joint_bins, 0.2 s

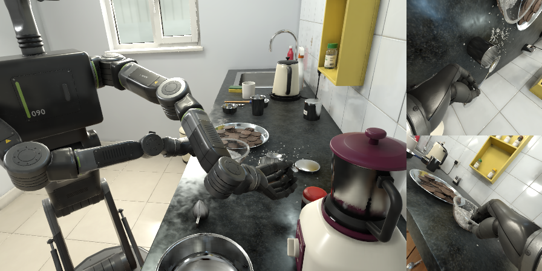R joints 60 -20 -94 66 -150 15 -147, 323 404 960, 11 57 -82, 14 80 58, 0, tips 16 41 124, 22 54 125, 5 56 125, -12 62 121, -28 52 109. L joints 81 16 -114 32 -135 92 97, 611 464 1030, 21 96 19, 23 -24 94, 0, tips 17 -41 124, 19 -54 121, 3 -50 118, -12 -73 122, -28 -75 109. Torso joints 369. Camera 980 -40 1410, -76 50 -42, 57 82 -6

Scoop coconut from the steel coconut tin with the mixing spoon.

128 128 128 128 128 128 128 0 128 128 128 128 128 128 128 128 128 128 128 128 128 128 128 128 126 128 124 128 128 124 0 128 128 128 128 128 128 128 128 128 128 128 128 128 128 128 128
